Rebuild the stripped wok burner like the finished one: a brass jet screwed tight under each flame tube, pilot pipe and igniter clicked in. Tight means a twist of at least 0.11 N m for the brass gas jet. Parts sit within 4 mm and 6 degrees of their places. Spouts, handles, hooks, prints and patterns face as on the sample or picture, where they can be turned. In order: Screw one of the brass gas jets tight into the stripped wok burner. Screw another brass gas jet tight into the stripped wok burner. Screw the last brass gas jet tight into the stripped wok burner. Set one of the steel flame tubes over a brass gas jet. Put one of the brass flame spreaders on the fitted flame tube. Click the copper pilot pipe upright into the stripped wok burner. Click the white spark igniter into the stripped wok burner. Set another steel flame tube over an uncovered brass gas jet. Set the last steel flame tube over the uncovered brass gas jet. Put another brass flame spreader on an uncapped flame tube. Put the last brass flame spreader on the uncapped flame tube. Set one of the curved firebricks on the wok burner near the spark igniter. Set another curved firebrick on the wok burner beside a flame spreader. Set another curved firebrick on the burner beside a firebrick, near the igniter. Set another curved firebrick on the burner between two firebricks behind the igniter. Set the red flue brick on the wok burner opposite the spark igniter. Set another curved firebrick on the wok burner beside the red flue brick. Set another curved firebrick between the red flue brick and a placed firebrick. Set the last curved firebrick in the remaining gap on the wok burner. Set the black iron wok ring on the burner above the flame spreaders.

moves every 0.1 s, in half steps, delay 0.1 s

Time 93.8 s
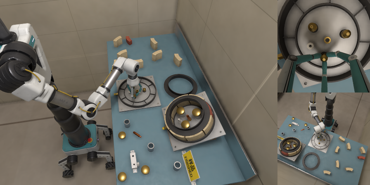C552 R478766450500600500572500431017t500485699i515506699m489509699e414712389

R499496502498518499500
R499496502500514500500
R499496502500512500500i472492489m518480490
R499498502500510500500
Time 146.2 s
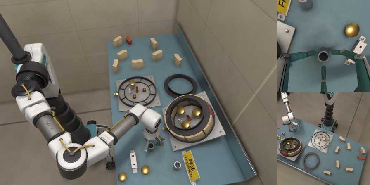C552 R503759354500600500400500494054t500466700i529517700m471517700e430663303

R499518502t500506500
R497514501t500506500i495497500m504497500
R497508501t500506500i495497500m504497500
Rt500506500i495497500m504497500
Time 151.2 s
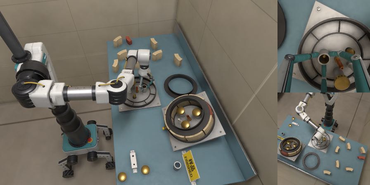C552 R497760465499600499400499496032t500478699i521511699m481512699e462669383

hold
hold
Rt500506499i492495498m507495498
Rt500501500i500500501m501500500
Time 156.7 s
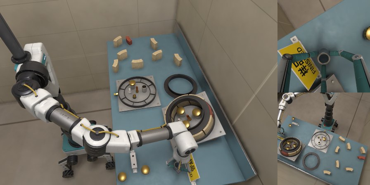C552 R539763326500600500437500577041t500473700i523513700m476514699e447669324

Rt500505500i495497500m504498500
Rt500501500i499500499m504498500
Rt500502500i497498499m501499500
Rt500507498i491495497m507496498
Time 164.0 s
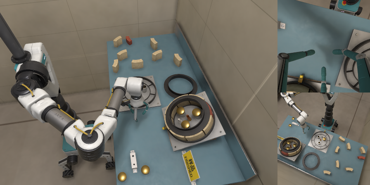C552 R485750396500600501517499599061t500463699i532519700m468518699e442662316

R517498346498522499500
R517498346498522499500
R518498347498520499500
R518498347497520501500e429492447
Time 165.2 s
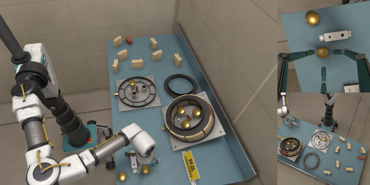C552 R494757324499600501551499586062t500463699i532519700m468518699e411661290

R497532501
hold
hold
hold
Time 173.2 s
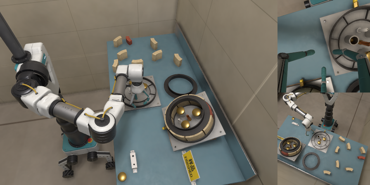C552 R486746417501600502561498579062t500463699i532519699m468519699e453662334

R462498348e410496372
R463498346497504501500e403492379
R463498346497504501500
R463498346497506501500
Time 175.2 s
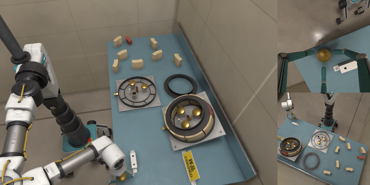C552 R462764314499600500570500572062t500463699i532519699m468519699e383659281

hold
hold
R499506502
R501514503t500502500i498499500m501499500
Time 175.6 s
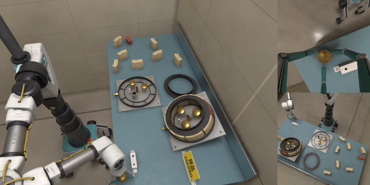C552 R462765314500600500570500572062t500463699i532519699m468519699e383659281

R500522504t500504500i496498500m503498500
R498522503
R496518502t500504500i496498500m503498500
R497510501t500504500i496497500m503498500
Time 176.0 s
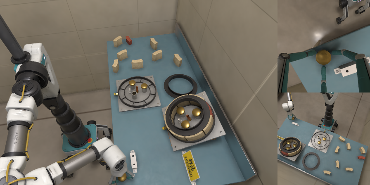C552 R462769314500600500570500572054t500467699i529517699m471517699e384660281

Rt500504500i496497500m503498500
Rt500504500i496497500m503498500
Rt500504500i496498500m503498500
Rt500499501i499500500m503498501
Rt500501500i497499499m502499500
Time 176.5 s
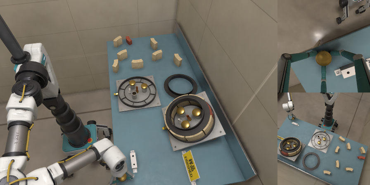C552 R462770314500600500570500572046t500471699i525514700m474515699e385660281

Rt500506498i492495497m508496498
R499490502t500511497i485491496m513493496
R499476502t500512497i484490495m515491495
R500446507501502498500
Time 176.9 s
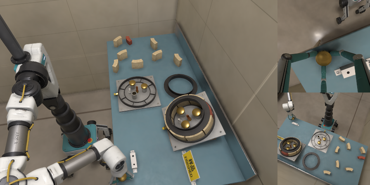C552 R462769314500600500570500572043t500472699i524514699m475514699e385660281

R501412514i484491496m515492496
R507392539
R515394575
R524418613499500502500
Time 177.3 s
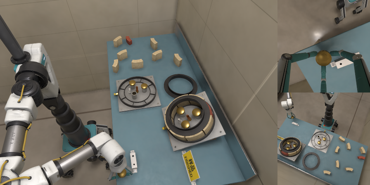C552 R463755318501600501570499571043t500472699i524514699m475514699e382659281

R531450641
R531476653e611506530
R530490659e619504543
R528494658e620498550
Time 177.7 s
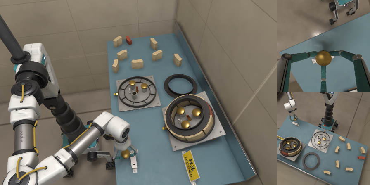C552 R470747345500600500570500571043t500472699i524514699m475514699e401660286

R524498660e621504560
R522496659e616504567
R520496660501502498500e615506577
R518496659e611504587
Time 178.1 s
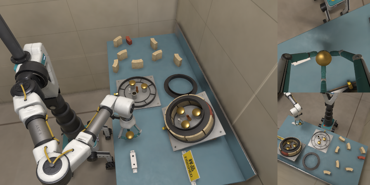C552 R474747369500600500571501571043t500472699i524514699m475514699e418660294

R514496661e608504596
R512496660502502501500
R510494661i484492495
R507494661
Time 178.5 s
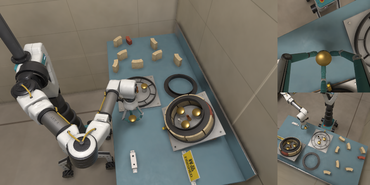C552 R477747400499600500572501570043t500472699i523514699m475514699e443662317

R504494662e578504625
R502496661
R502496661
R498502656m516493496
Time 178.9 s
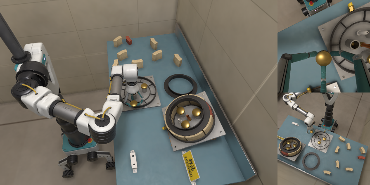C552 R479747424499600500572501570043t500472699i523514699m475514699e453662334

R496508645
R495516616e523518603
R495522577e512516568
R497520540e505510534
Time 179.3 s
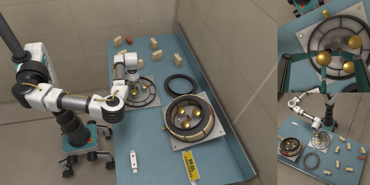C552 R479750449499600500572501570043t500473699i523514699m475514699e461665360

R498512515
hold
hold
hold
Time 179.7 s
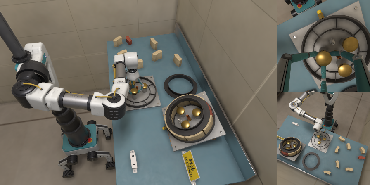C552 R479752451499600500572500570043t500473699i523514699m475514699e462666362

R497498501
hold
hold
R497498501
hold
R497498501
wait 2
R495506501501502498500t500510498i483492494m516493495
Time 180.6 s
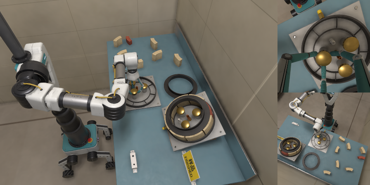C552 R479752451499600500572500570043t500473699i523514699m475514699e461666361

R493514500
R493520500501500498500
R497520501
R499512502
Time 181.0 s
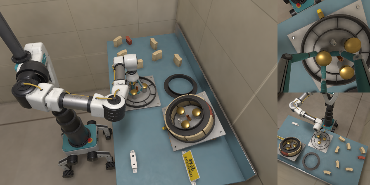C552 R478755450500600501572499570043t500473699i523514699m475514699e461668361

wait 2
Rt500507499i487493497m512495497
Rt500502499i496498499m504498499
Rt500499500i501500500m499500500
Rt500499500i501501500m499501500
Rt500498500i501501500m499501500
Rt500498500i502501500m498501500
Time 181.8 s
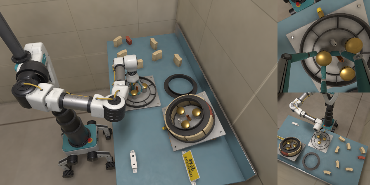C552 R478757450500600501572499570047t500470699i525516699m473515699e461669361

Rt500494500i505503500m495503500
hold
Ri504502500m497502500
R496496502i502500500
R496486502t500499500
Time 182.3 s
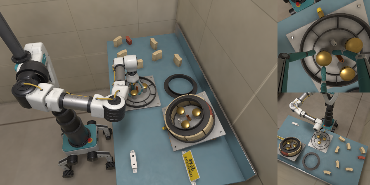C552 R478757450500600501572499570058t500465699i530518699m469518699e461669361

R497474501
R499452502
R499438502
R499442502
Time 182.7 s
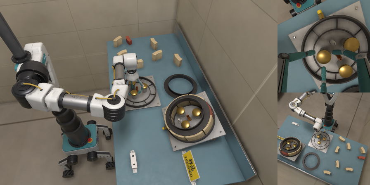C552 R478750451501600501572499570059t500464699i531518699m469518699e461666360

R497458501499500502500
R499476502
hold
hold
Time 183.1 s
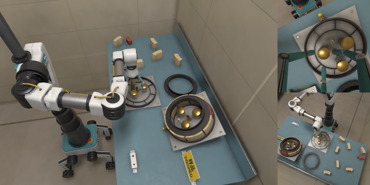C552 R478745450500600501572500570059t500464699i531518699m469518699e462663360

hold
hold
B500505500
B499513500
B499522500
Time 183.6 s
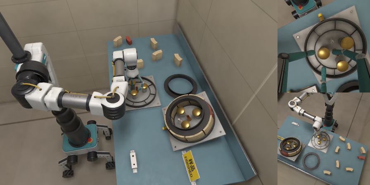C552 R478745451500600501572499570059t500464699i531518699m469518699e461663363

B499531500
B498539500
B498546500
B498553500
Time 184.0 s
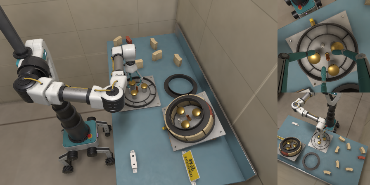C552 R475745466500600501572500570059t500464699i531518699m469518699e458663380

B497558500
B497562501
B497565501
B497568500
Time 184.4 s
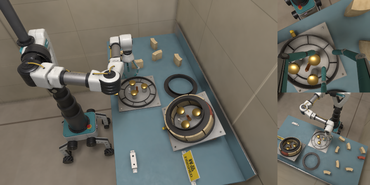C552 R469745492500600501572500570059t500464699i531518699m469518699e452663406

B496569500
B497569500
B497567501
B497565501
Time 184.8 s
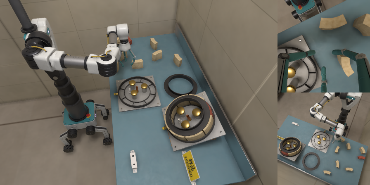C552 R463745521500600501572500570059t500464699i531518699m469518699e446663435

B497561500
B497557500
B498551500
B498544500
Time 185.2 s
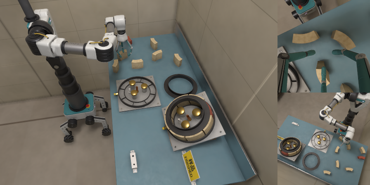C552 R458745544500600501571500570059t500464699i531518699m469518699e441663454

B498536500
B498528501
R498498496500500500500 B499520500
R499498495 B500511500
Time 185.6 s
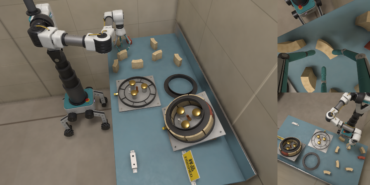C552 R454745561500600500571500570059t500464699i531518699m469518699e438663470

hold
hold
R499488495500508500500 B500500500
R499478497500516500500
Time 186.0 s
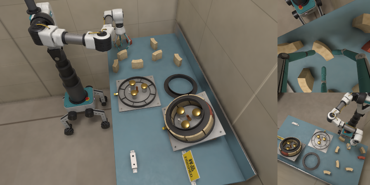C552 R454745563500600500572500570059t500464699i531518699m469518699e437663472

R506468494500534500500
R515464488500550500500t500496500i503502500m497502500
R522468479500568500500t500493500i506503500m495503500
R528476470498578499500
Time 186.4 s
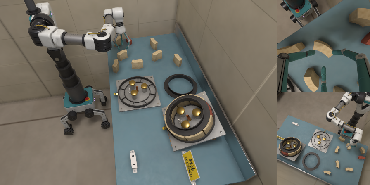C552 R455740561500600501585500553062t500462699i532519699m468519699e437661471

R536484461500582500500e494492471
R543490453500584500500e494492468
R547496449500584500500
R548502448500584500500
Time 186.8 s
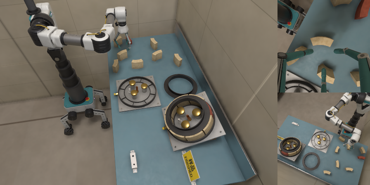C552 R461737555500600501599500512071t500458699i536521699m464521699e436660467

R548502448500584500500
R546504448500586500500
R545506450500586500500e492502474
R545508450497584501500
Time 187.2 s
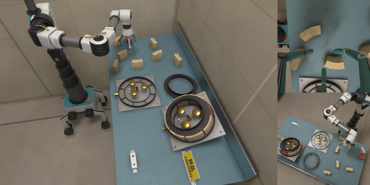C552 R471738545500600501590501456071t500458699i536521699m464521699e434661459

R545510453498584499500
R542514455498584499500
R536518461500584500500
R533524466500582500500
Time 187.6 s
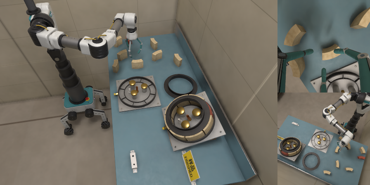C552 R479741536500600500557500418071t500458699i536521699m464521699e433662456

R528538470500572500500e496516491
R523550474498560499500e495522492
R516552482498544499500e496522495
R508542491501528498500
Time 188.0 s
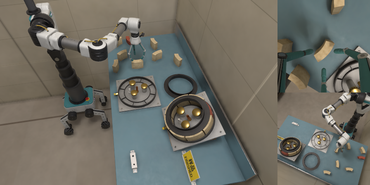C552 R484748531499600500519500402071t500458699i536521699m464521699e432666455

R501526498
hold
R496502502498502499500
R497498501
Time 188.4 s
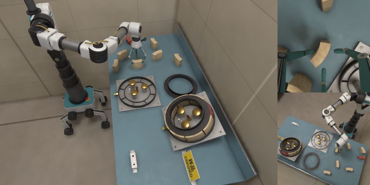C552 R485753530500600501510501400071t500458699i536521699m464521699e432667455

hold
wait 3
R498496503
hold
hold
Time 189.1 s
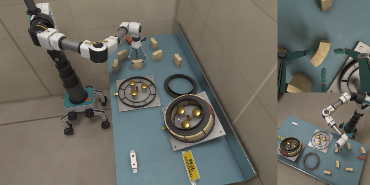C552 R485752530500600500509500400071t500458699i536521699m464521699e432667455

hold
R497506505
R498518508500498500500t500502500i498499500m502499500
R498530508t500504500i496498500m504498500
R497534505i496498500
R496526502t500504500i496498500m504498500
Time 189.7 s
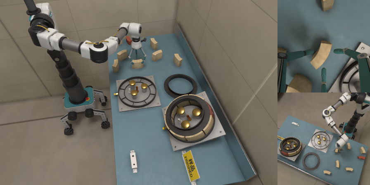C552 R485755531500600500510500400068t500459699i535520699m466520699e432669456

R497514501t500504500i496498500m504498500
R499504502500502500500t500504500i496498500m504498500
Rt500504500i496498500m504497500
Rt500504500i496498500m504497500
